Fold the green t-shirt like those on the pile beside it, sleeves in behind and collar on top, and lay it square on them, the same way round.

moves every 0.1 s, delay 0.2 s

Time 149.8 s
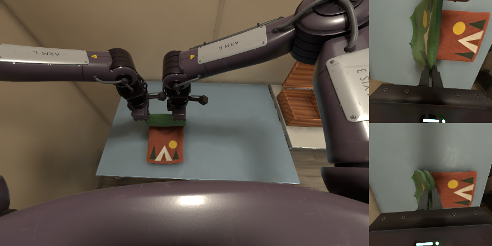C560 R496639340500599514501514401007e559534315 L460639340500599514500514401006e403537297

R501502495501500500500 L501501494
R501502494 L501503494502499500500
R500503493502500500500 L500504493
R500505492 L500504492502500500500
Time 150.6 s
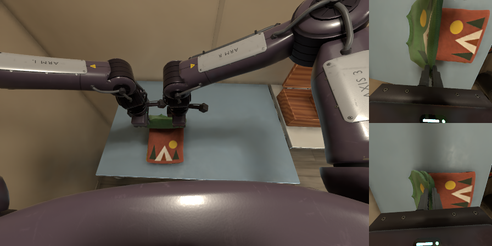C560 R496643334500598518500518402007e559536315 L460643334500598518501518402006e400539296

R500506490503499500500 L500506490502500501500
R501506490 L500506489503500500500e500502500
R501506490502500501500 L501506489
R501506490503500501500 L501506490502500500500
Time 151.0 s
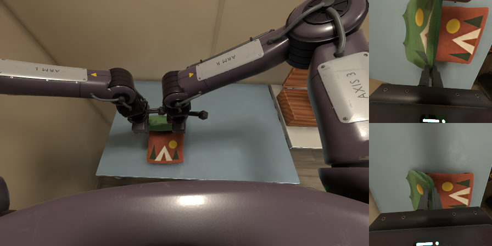C560 R496646330500598521501521402007e557537316 L460646330500598521500521402006e400540296

R501506490503500500500e493501500 L500506490502499500500
R501506490e492501500 L501506490503499500500
R500506490502500500500e495505501 L501506490503500500500
R501506489503500500500 L501506490
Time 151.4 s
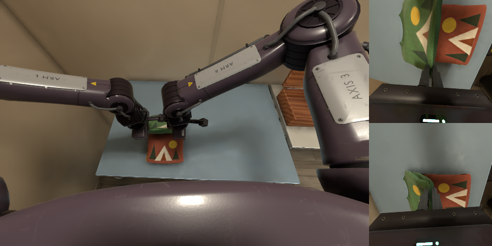C560 R495649327500597524500524403007e555538316 L460649326500597524501524403006e399541295

R501506490 L501506490502500500500
R501507490502500500500 L501506490503500500500
R501506490503500500500 L501506490e497511499
R501506490503500500500 L501506490502500500500e495515499
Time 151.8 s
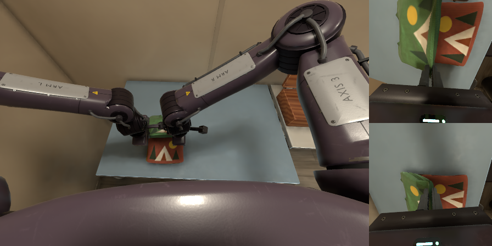C560 R495653322500596527500527404007e553541316 L460652322500596528501528404006e398544295

R501506490502500500500 L500506490503500500500e495512497
R500507490502500500500 L500506490503500500500e497509499
R500507490503500500500 L501507490502500500500e499508499
R501506490503500500500 L501506490502500500500e498509499
